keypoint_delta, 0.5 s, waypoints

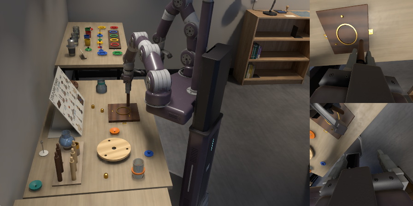R 60 812 1713, 0 100 0, 46 0 89, 94. L -121 960 1716, -1 100 -1, 13 1 99, 29. Base. Camera 1103, 3 52 85, 100 -6 0

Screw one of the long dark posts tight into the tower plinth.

R500500500 L500501499471499497528500507 B500500500
